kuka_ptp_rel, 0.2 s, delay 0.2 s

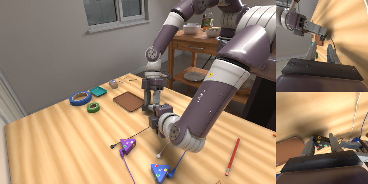R joints -17 48 38 53 42 32 -46, 556 49 34, 15 42 -90, -50 81 30, 48. L joints 18 76 7 64 -110 -76 121, 568 138 70, 15 -91 -39, 0 39 -92, 36. Torso joints 734. Camera 659 563 428, -8 -85 -52, -99 14 -7

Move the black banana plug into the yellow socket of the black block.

R: PTP_REL {A1 -0.16, A2 0.12, A3 -0.10, A4 -0.10, A5 -0.28, A6 -0.08, A7 -0.24}
R: GRIP(37.8)
L: PTP_REL {A1 -0.11, A2 0.26, A3 -0.07, A4 -0.28, A5 0.08, A6 0.02, A7 0.10}
